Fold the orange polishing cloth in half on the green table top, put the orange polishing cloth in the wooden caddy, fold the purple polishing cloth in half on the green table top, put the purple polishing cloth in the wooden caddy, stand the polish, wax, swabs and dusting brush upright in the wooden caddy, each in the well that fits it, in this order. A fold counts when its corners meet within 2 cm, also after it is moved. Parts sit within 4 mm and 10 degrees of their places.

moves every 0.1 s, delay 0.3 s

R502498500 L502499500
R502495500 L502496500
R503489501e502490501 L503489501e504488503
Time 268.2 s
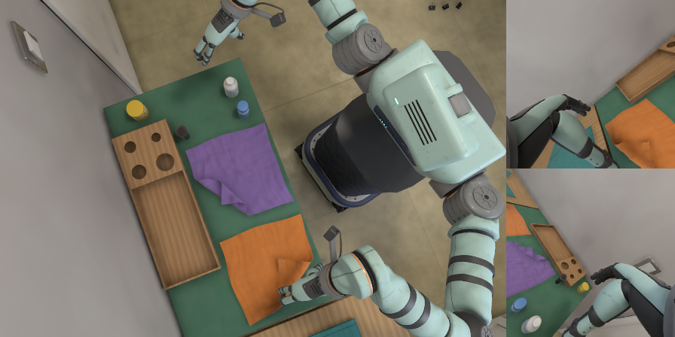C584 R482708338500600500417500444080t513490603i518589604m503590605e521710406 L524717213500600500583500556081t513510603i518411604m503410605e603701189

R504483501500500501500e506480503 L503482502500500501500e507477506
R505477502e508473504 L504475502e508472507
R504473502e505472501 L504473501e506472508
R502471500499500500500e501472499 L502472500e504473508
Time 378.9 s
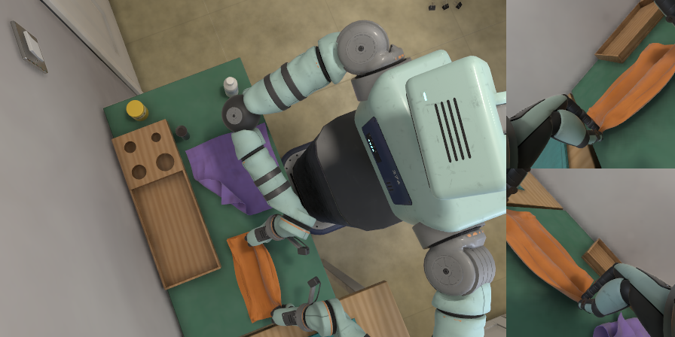C584 R501780232497600499405497468000t513530605i514541605m505538553e492727307 L518780183497600499595503532000t512470605i514457605m505462552e595706148

R479465503498498503500 L479465503499498503500
R471469505497499506500 L472468506498499506500
R465473508497500508500 L466472509497500508500
R461477511497500509500 L462477511496500509500
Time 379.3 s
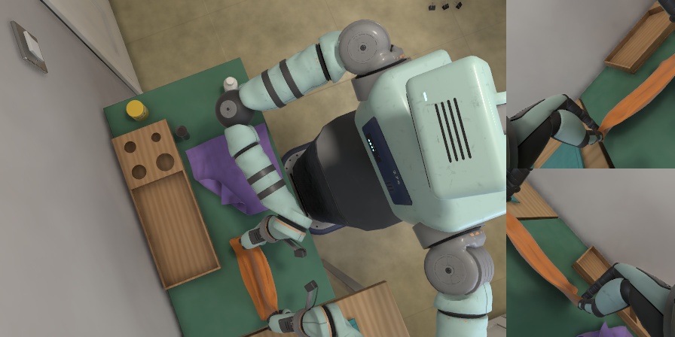C584 R497766231498600500406498465000t513530605i514541605m505538553e489719308 L514766182497600499594503535000t512470605i514457605m505462552e593699148

R459483514497500509500 L460483514496500509500e467509507
R459489516496500509500 L460488517496500510500
R459493519496500509500 L460493520496500510500
R459496520496500509500e495494528 L460496521497500509500
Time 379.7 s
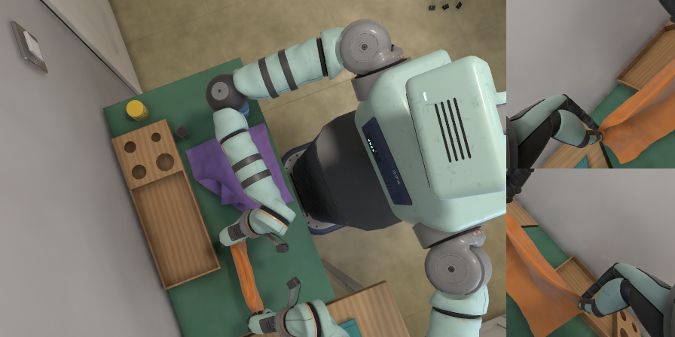C584 R482755234487599495407486465000t513530605i514541605m505538553e484713316 L499754185487599495592514535000t512470605i514457605m505462552e583700149

R458498521497500509500 L460497521497500509500
R458499521497500509500t501514495 L461499522497500509500
R459499521496500509500 L461499522496500509500e467514524
R459499521496500509500 L460499521496500510500e468512526
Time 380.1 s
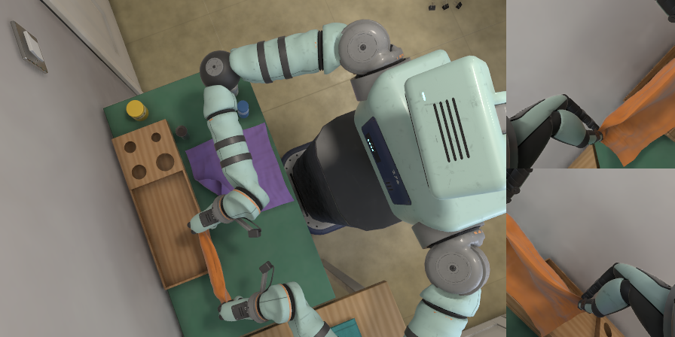C584 R463752242474596490410472466000t513530605i514540605m505538553e481710328 L480751193474596490590528534000t512470605i514457605m505462552e567707155

R460499521497500508500 L461499521497500510500e470512527
R460499520497500508500 L462499521497500509500e472511529
R461499518496500508500 L463500520497500508500e474509530
R468502514497500508500 L469502515497501508500e479507526
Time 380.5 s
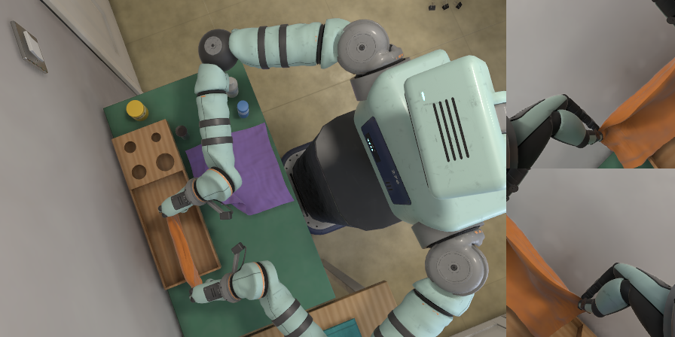C584 R443751250462591485415459467000t513530605i514540605m505538553e481709339 L461751202462591485585541533000t512470605i514457605m505462552e553713165

R479506507498500507500 L479506506497501507500
R489505501498500505500 L489506501498500505500
R497501499 L497503499
R501499499
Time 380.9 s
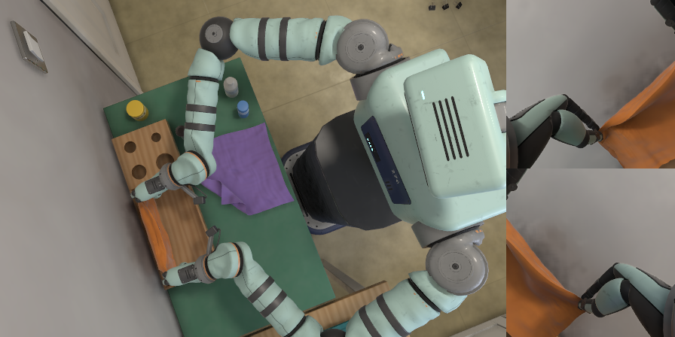C584 R426752258452586481420448469000t513530605i514540605m505538553e482709345 L445751210451585481580552531000t512470605i514457605m505462552e542716177

hold
hold
hold
L501499500
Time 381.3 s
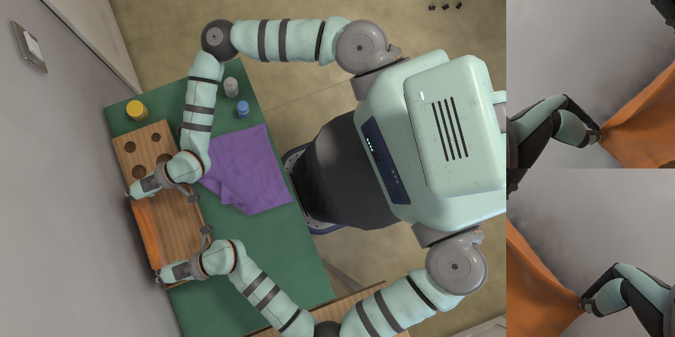C584 R422754258448583480423444470000t513530605i514540605m505538553e482711344 L441753210448583480577556530000t512470605i514457605m505462552e541718180

R502498499 L502499499
L502499499
hold
hold
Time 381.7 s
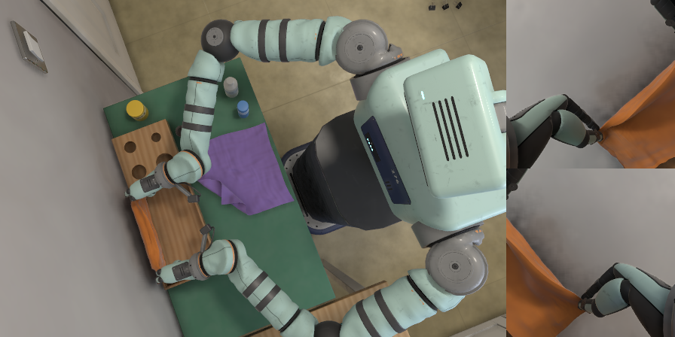C584 R422754258448583480422444470000t513530605i514540605m505538553e482711344 L441753210448583480577556530000t512470605i514457605m505462552e541718180

hold
hold
hold
hold
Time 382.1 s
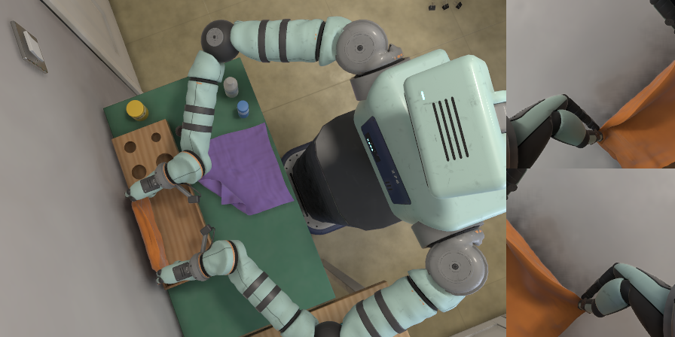C584 R423754258448583480422444470000t513530605i514540605m505538553e482711344 L442753210448583480577556530000t512470605i514457605m505462552e541718180

hold
hold
hold
hold
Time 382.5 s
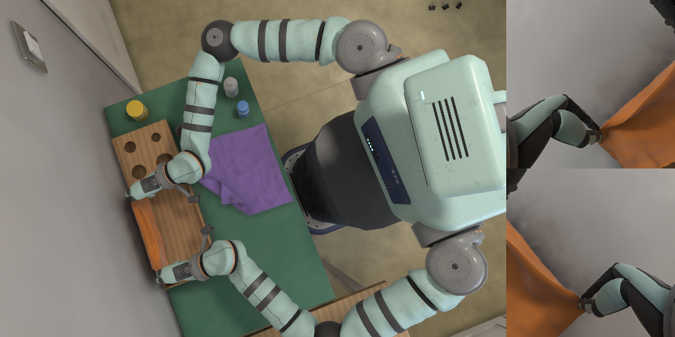C584 R423754258448583480422444470000t513530605i514540605m505538553e482711344 L441753210448583480577556530000t512470605i514457605m505462552e541718180

hold
R503502501499501501500 L503506501500500502500
R505505502499501502500 L504515502499501503500
R509506503499500503500 L507517503
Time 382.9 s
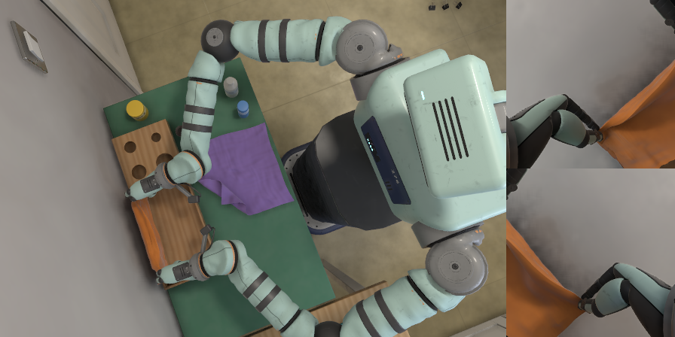C584 R423754258448583480422444470000t513530605i514540605m505538553e482711344 L441753210448583480577556530000t512470605i514457605m505462552e541718180

R512506504 L511515503500500502500
R518507506500500501500e503506506 L517510506e507509498
R523506508e503505508 L522507508500500500500e508507496
R524508509501500498500e503506509 L523508508500500498500e508508496
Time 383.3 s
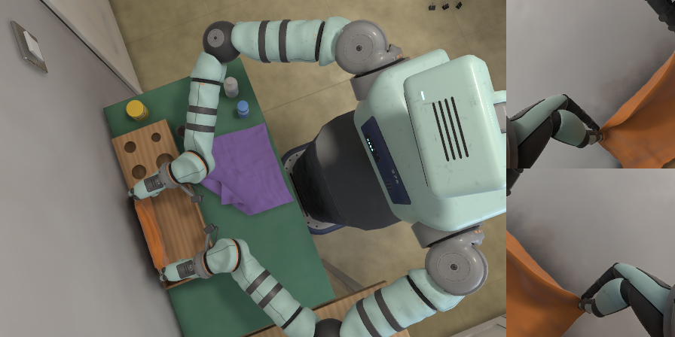C584 R424756259446581479424442471000t513530605i514540605m505538553e483714345 L443759211446581480576558528000t512470605i514457605m505462552e542722180

R524510509502500496500e503506508 L523510508501500496500e507508496
R523513509503500493500e503504507 L521512507503500493500
R521515508503500491500e502502505 L518514507504500491500
R518514507503500492500 L515512506503500491500
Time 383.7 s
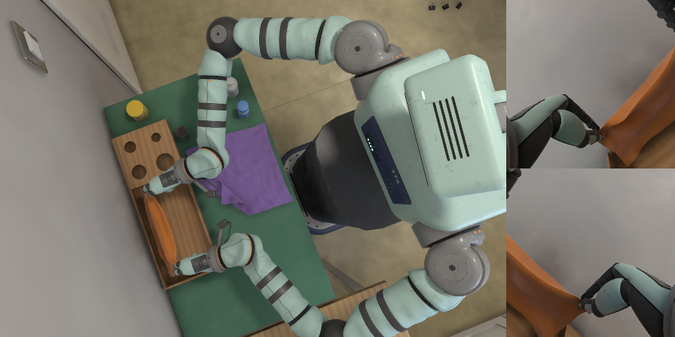C584 R433760262446582480423442471000t513530605i514540605m505538553e485717349 L451764214445581480576558529000t512470605i514457605m505462552e546727178

R514510505503500493500 L512509504502500493500
R508504502 L507504502501500496500
L503500501
R502499500
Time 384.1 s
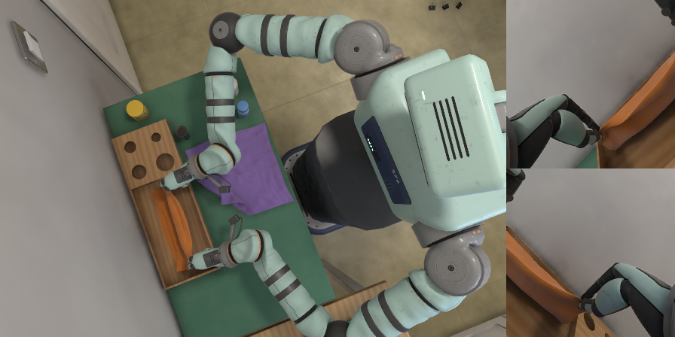C584 R442767266456588483418453469000t513530605i514540605m505538553e486718352 L459770217455588483582548531000t512470605i514457605m505462552e549729177

hold
R501500500500500499500 L501499500
R503507501501500498500 L502505501501500499500
R506514502502500496500 L503512501501500498500
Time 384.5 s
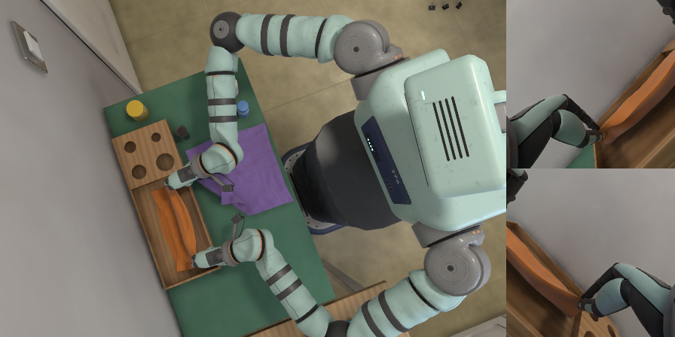C584 R444769266459590484416456468000t513530605i514540605m505538553e486719353 L461772217459590484584544531000t512470605i514457605m505462552e549729177

R506518502502500494500 L503515501501500497500
R504519502503500493500e499502494 L502516500502500496500
R500517500504500491500e497497491 L499515499502500494500
R497515498504500490500e496496489 L497513498502500494500
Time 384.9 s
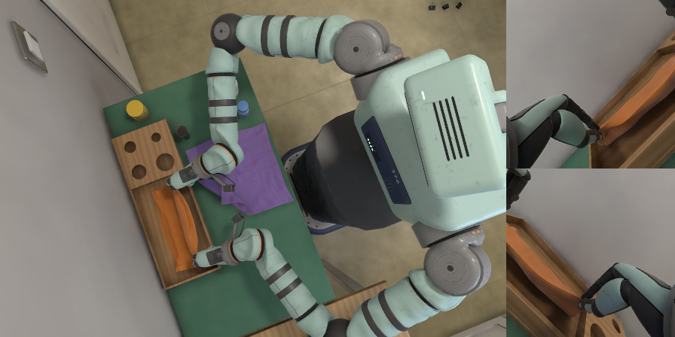C584 R446774267463592486414461467000t513530605i514540605m505538553e486720352 L462776218461591485585542532000t512470605i514457605m505462552e549731178

R496512498503500491500t501513496 L496510498503500495500
R497507499503500493500 L497507498502500496500
R499502500
R501499500500500499500 L501499500500500499500
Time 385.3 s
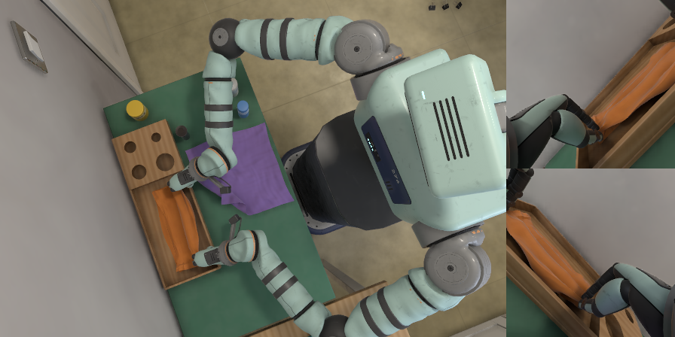C584 R446782267476597491410474466000t513531605i514541605m505538553e486720349 L461783217468594488588534533000t512470605i514457605m505462552e548731180

hold
hold
R501499500501500497500 L503498501502500497500
R502499501503500494500 L504498501503500492500
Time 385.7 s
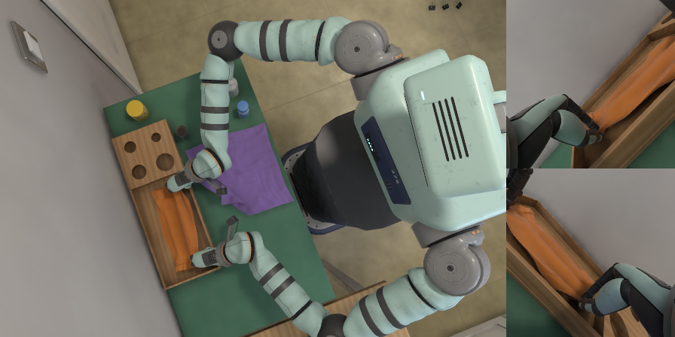C584 R445784267481598493408480465000t513531605i514541605m505538553e485719348 L460784217471595489589531534000t512470605i514457605m505462552e547731180

R504499501504500491500 L506498501504500488500e493488500
R504499502505500488500 L508498502505500486500e492486500
R504499502505500487500 L508498502506500485500
R504499501505500488500 L508499502506500485500
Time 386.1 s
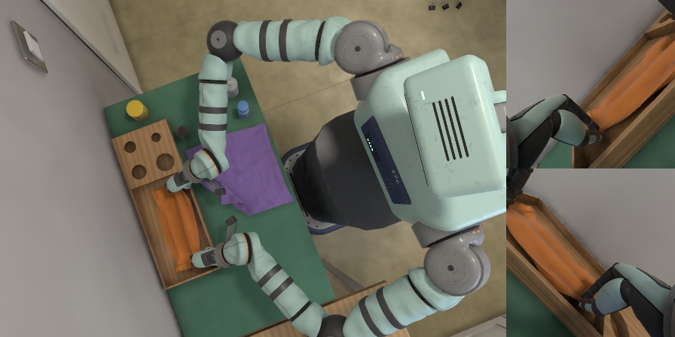C584 R446784267487599495407486465000t513531605i514541605m505538553e485718347 L461784217479597492591522535000t512470605i514457605m505462552e547730180

R504498500504500491500 L506498502505500488500
R503498501502500494500 L504498502503500492500
R502498501501500496500 L503497501501500496500
R502498501
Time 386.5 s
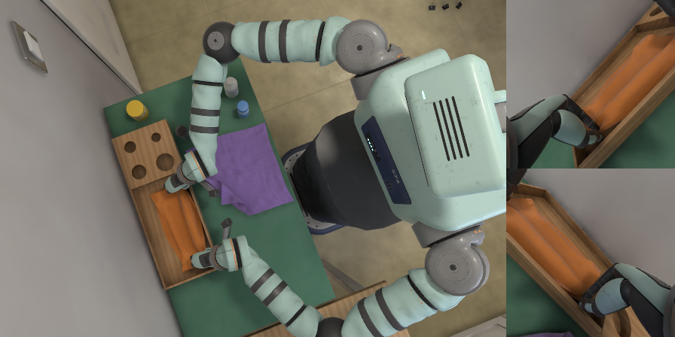C584 R447784268505600502407506465000t513532605i514541605m505538553e483713344 L465785219501600501594499535000t512470605i514457605m505462552e544725180

hold
hold
L501499500
hold
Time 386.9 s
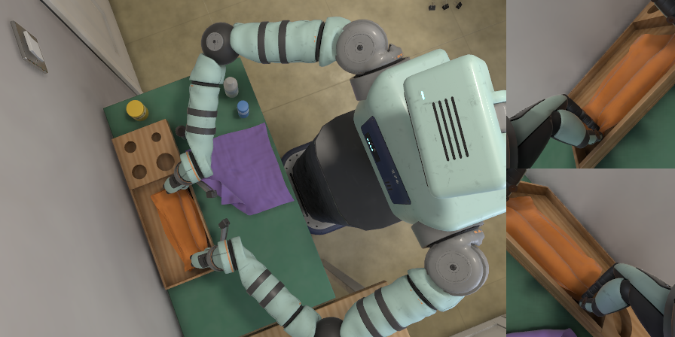C584 R448784268510599504407511465000t513532605i514542605m505538553e482712343 L466784219506600502593493535000t512470605i514457605m505462552e543724180

R500499500t501508497i501493497m500500502 L500499500t501490496i501507497m500500502
R498499499t500500499i499503500m500500505 L499498499t501498499i500498500m500500505
R498498499t500495500i499510500m500499508 L498498499t501504499i499491500m500501509
R499498499t501494500i499510500 Li499490500
R499498499m500500502 L500499500t500505500i499491500m500501504
R500497500t500497500m500500502 L500497499i500496500m500500502
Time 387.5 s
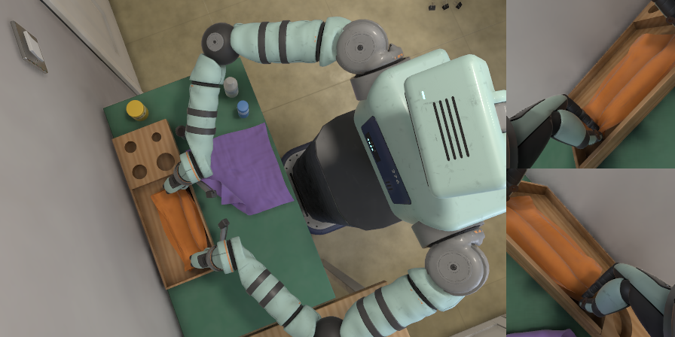C584 R447784268510599504407511465000t512532604i514543605m505538555e482712343 L465784219506600502593493536000t512470605i514457605m505463554e543724181

R500489500500500501500t500499500i500501500 L500489499t500501500i500499500
R499480499 L499480500
R496472498499500504500 L496473498499500502500
R493470497497500507500 L493469497499500504500
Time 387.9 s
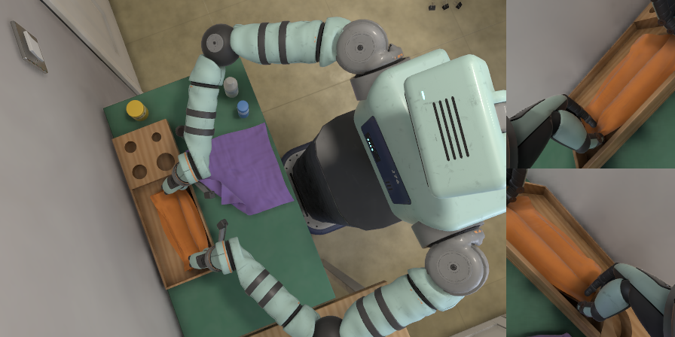C584 R447784267510599504407511465006t513526604i513552605m505537561e482712342 L464784218506600502593493535006t513474604i513447605m505464562e542724181

R492474497497500507500 L494474497499501504500
R494481498498500505500 L495482498499501503500
R498490499 L497490499499500502500
R500496499500500501500
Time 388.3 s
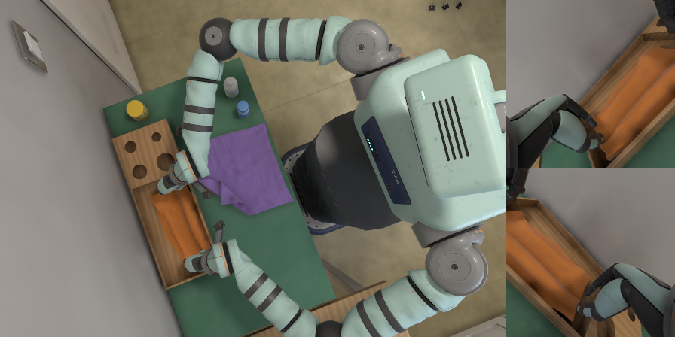C584 R444774266504600502407505465006t513526604i513553605m505537562e482708344 L462774218503600502593496536006t513474604i513447605m505463562e542719179

hold
R501499500
hold
R499499502499496501500 L501499497500504501500
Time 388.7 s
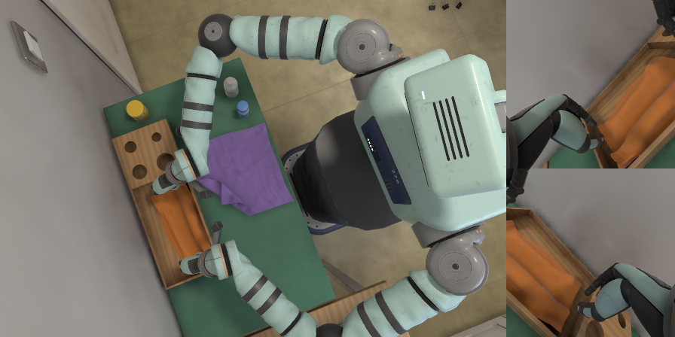C584 R442769266500600500406500465006t513526604i513553605m505537562e481706345 L460769217500600500594500535006t513474604i513447605m505463562e541717179

R497500504498492502500e501498508 L500500494500508503500
R494501507497488502500 L499501492500511504500
R492501508497485502500 L498501489501514504500
R492502508497483503500 L498501488501516505500e511497487
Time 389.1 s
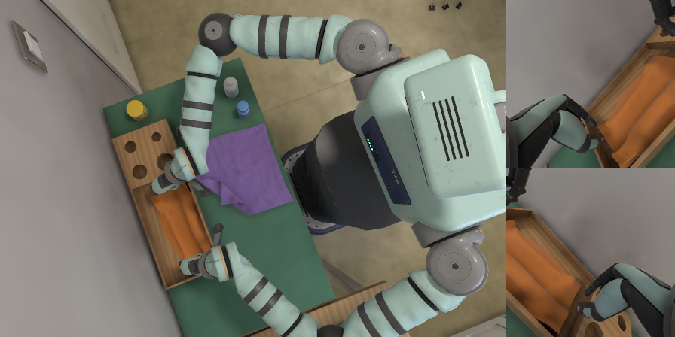C584 R441769266499600499408498461006t513526604i513553605m505537562e482706345 L460769216499600500595501531006t513474604i513447605m505463562e542717178

R491502508496482503500 L498502488501517505500
R491502508496483503500 L498502488501517505500
R491502509496483503500 L498502488501517505500
R492502508496482503500 L498501488501517505500
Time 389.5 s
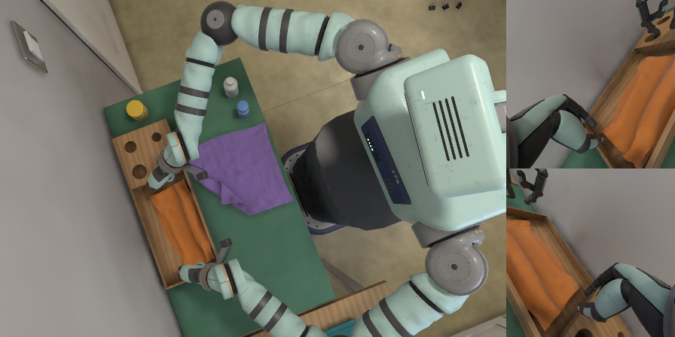C584 R437771269496600494420493440006t513526604i513553605m505537562e483705352 L459771211493600502599507509006t513474604i513447605m505463562e546717173

R492501508496482503500 L498502488501517505500
R491501508496483503500 L498502489501517505500
R490501508496483504500 L498501488501516505500
R491501508496482504500 L498501488500516505500
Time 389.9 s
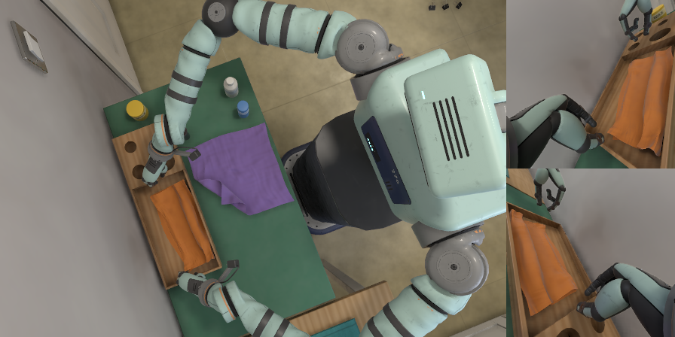C584 R433773273494599487439486422006t513526604i513553605m505537562e484704355 L457772206487599506598514484006t513474604i513447605m505463562e550716169

R492501508496482503500 L498501488500517505500
R492502508496483503500 L498501489500516505500
R492502507496484503500 L498502490501515505500
R494501505497488503500 L499501492501512504500
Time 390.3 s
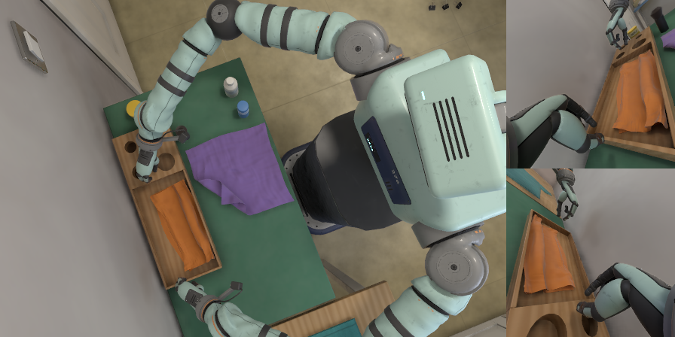C584 R428774276494598479462479410006t513526604i513553605m505537562e485711357 L455773201481598511589521461006t513474604i513447605m505463562e551715167

R497500504498492502500 L500500494500508503500
L501499497500504502500
R501498501500499501500
hold
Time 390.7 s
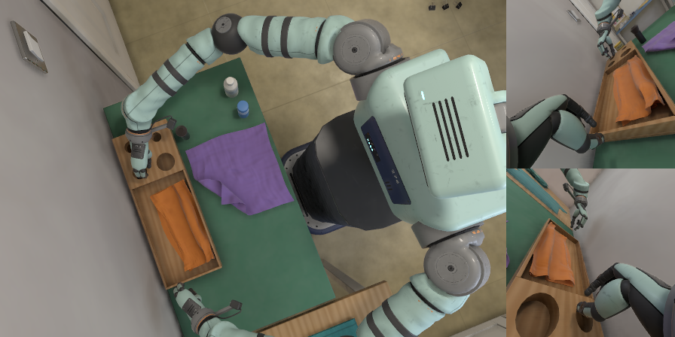C584 R424775279495596473482473406006t513526604i513552605m505537562e487721353 L454775197478596516578527444006t513474604i513447605m505463562e552723171

hold
hold
hold
L502499504499497498500t500503500i500498500
L503499507499492496500
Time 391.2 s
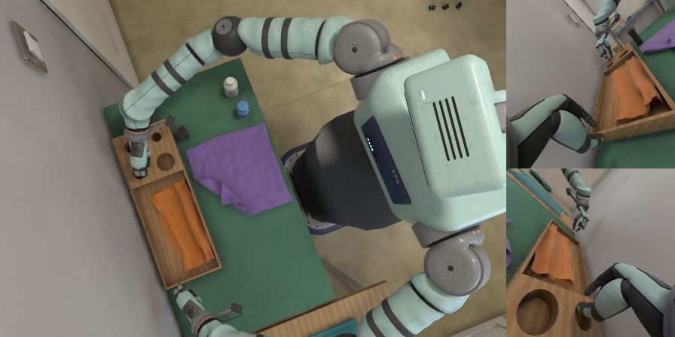C584 R424775279495596472484472405006t513526604i513553605m505537562e487722352 L454775196477596517577528442006t513474604i513447605m505463562e551724172

R502498500 L503499509499487495500
L503499510499484494500i499499500e493475494
L503499511499483493500
L503499511499483493500
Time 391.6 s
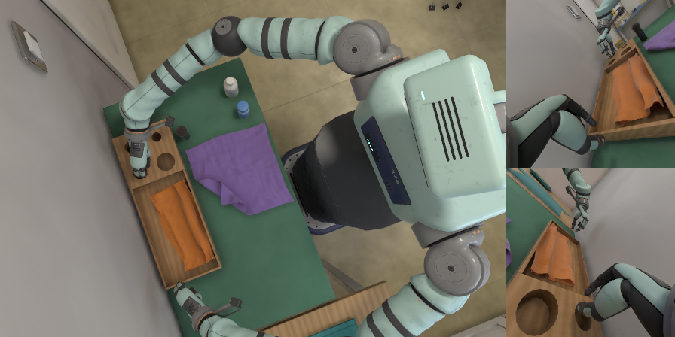C584 R424775279495596472484472405006t513526604i513553605m505537562e487722352 L454775198480597514582524449009t513476604i513446605m505463562e551722170

L503499512499482493500
L504499512499482493500
L503499511499482493500
L503499511499482493500
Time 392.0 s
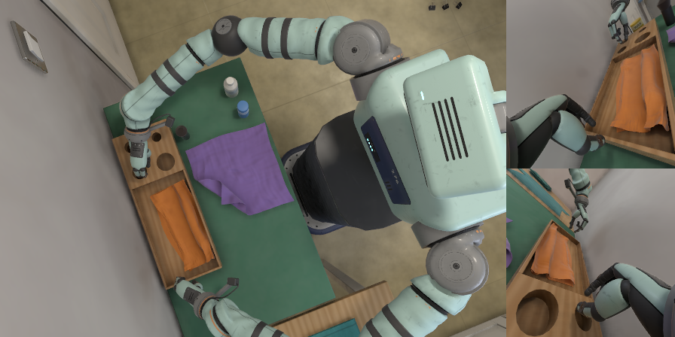C584 R424775279495596472484472405006t513526604i513553605m505537562e487722352 L455776203487599508595515471010t513477604i513445605m505463562e548710169

L503499511499482494500
L502499511499482494500
L502499511499482493500
L503500511499482493500
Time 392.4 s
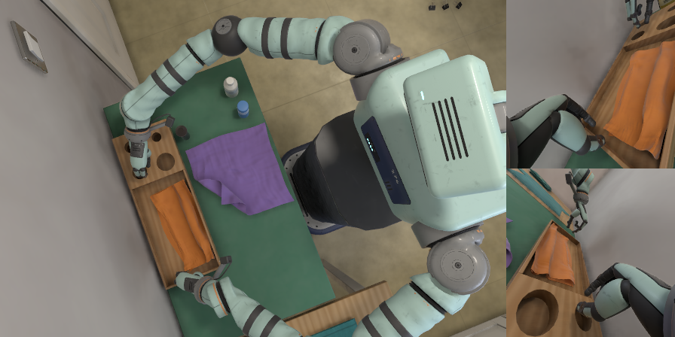C584 R424775279495596472484472405006t513526604i513553605m505537562e487722352 L456776207496600504600504498010t513477604i513445605m505463562e544708172

L504502511499484494500
L503504509499487495500
L504510505500491497500
L504515503
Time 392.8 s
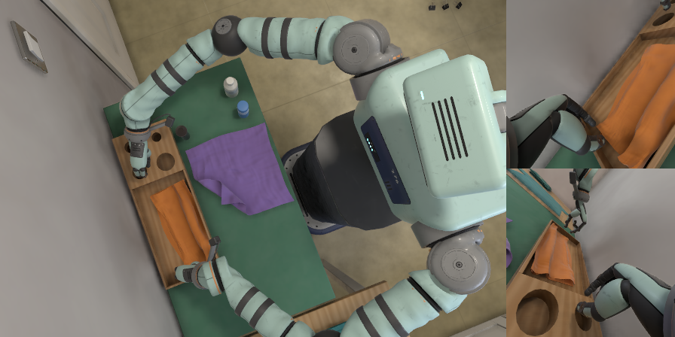C584 R424775279495596472484472405006t513526604i513553605m505537562e487722352 L457777212505600503597494525010t513477604i513445605m505463562e539708178

L503510501500499499500
hold
hold
hold
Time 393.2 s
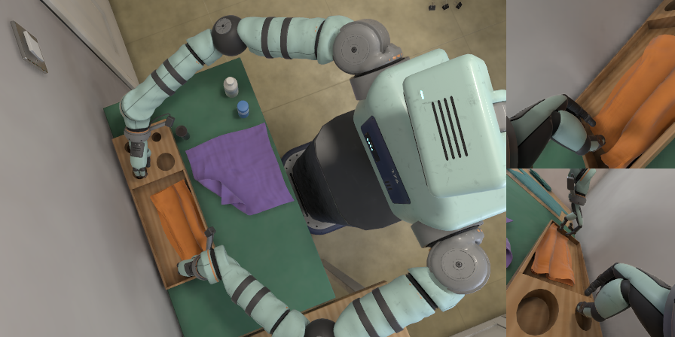C584 R424775279495596472484472405006t513526604i513553605m505537562e487722352 L458782214509600503593490535010t513477604i513445605m505463562e536711183

hold
L502503499
L501507499500500501500
L501507500
L502506500
L502503500
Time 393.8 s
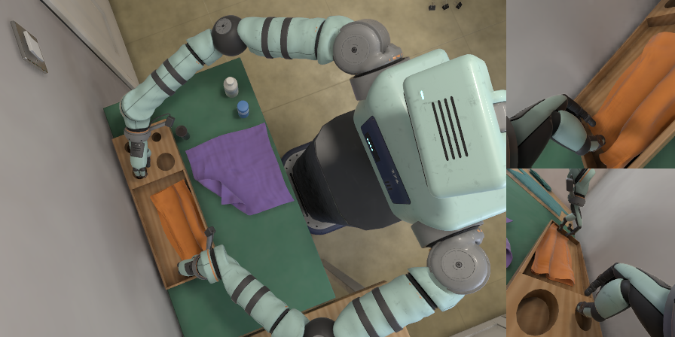C584 R424775279495596472484472405006t513526604i513553605m505537562e487722352 L458783214510599503593490535010t513477604i513445605m505463562e536712183

hold
hold
L501500499
Li500499500
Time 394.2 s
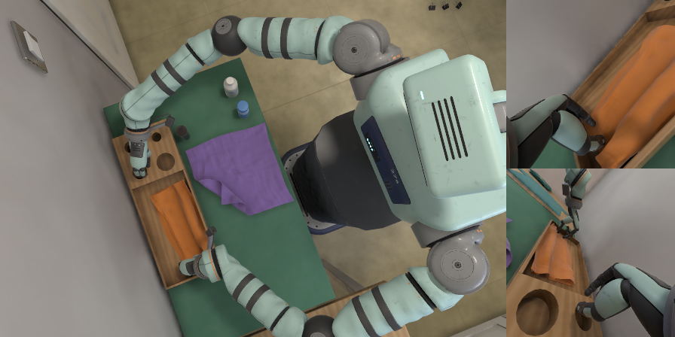C584 R424775279495596472484472405006t513526604i513553605m505537562e487722352 L458786214509600503593491535010t513477604i513445605m505463562e536714184

Li500499501
Li500498501
hold
hold
L501499500
Li500497500
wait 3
Li499498501
hold
hold
Lt500501500i500497500
L501500499500500501500t500503500i500494500
L501501499500500502500
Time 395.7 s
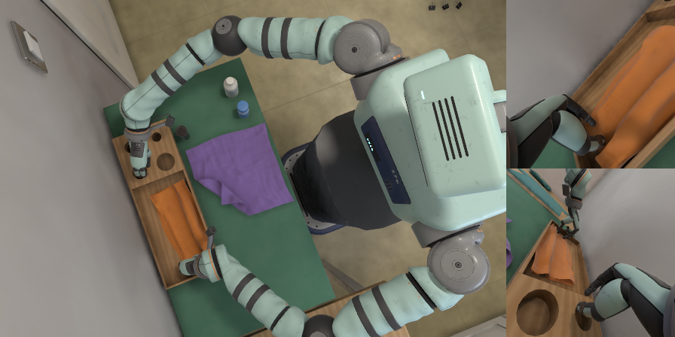C584 R424775279495596472484472405006t513526604i513553605m505537562e487722352 L458786214509600503593491535010t513477604i513445605m505463562e536714184

L501500499500500502500t500505500i500490500
Lt500503500i499491501
L501500500500500501500t500506500i499488500
L501500500
L501500499500500501500t500511501i500487500
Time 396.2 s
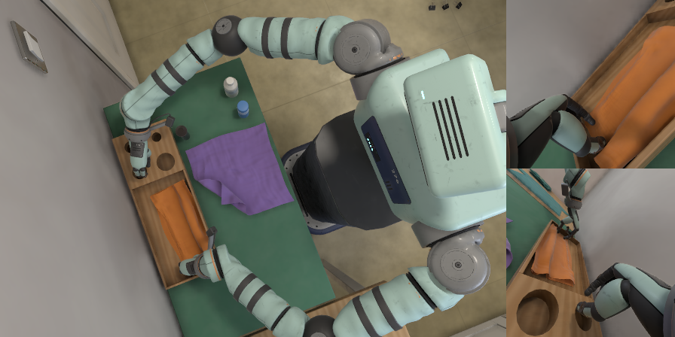C584 R424775279495596472484472405006t513526604i513553605m505537562e487722352 L458786214507600503593493535014t513480604i513442605m505463562e536714184

Lt500507500i500491500
L501500500499500501500t500508500i500490499
Lt500503500
L501500500i500495500
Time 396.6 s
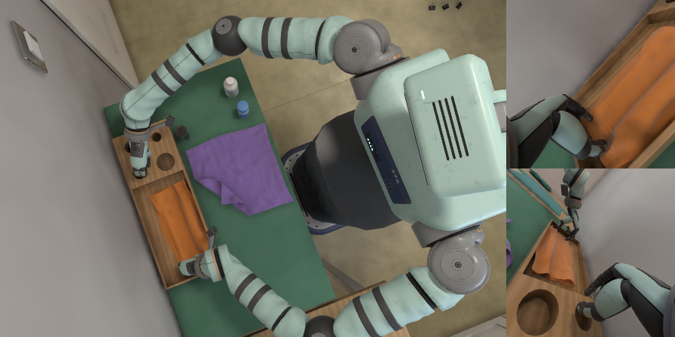C584 R424775279495596472484472405006t513526604i513553605m505537562e487722352 L457786214505600502593494535025t513485604i512432605m505463562e537714183

Li500499500
Lt500498500i500501501
Lt501494500i501508501m500500499
Lt501490499i501513500m500500497
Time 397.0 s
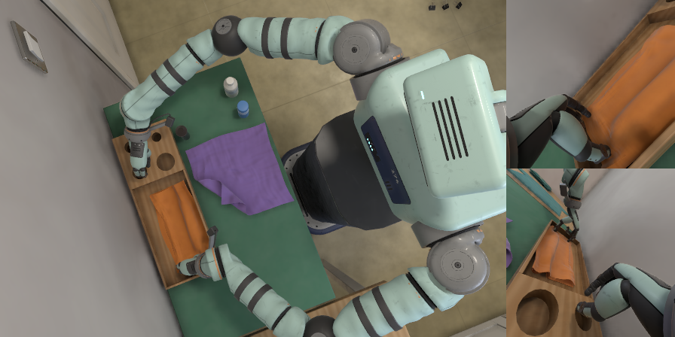C584 R424775279495596472484472405006t513526604i513553605m505537562e487722352 L457786214504600501593496535036t512491604i512423605m505463562e537714183

Lt501489499i501515500
Lt500491499i501512500m500500497
Lm500500497
Lt500497500
Lm500500497
